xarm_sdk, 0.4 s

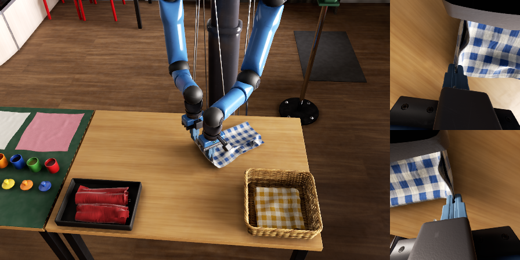R 455 -54 71, 7 1 -100, 64 -77 4, 3. L 546 27 69, -3 -6 -100, -64 76 -3, 3. Base. Camera 1448 169 1156, -68 -15 -72, -18 98 -3
right.set_servo_cartesian([455.1, -53.9, 70.9, 177.7, -3.2, 39.9])
right.set_gripper_position(23)
left.set_servo_cartesian([545.8, 26.5, 69.0, -178.1, -3.5, -140.0])
left.set_gripper_position(26)
base.move(0.0, 0.0, 0.0)

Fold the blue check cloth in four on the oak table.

right.set_servo_cartesian([452.4, -51.1, 76.3, 177.3, -3.2, 39.7])
right.set_gripper_position(0)
left.set_servo_cartesian([543.0, 29.1, 73.3, -177.7, -3.5, -140.0])
left.set_gripper_position(10)
base.move(0.0, -0.2, 0.0)
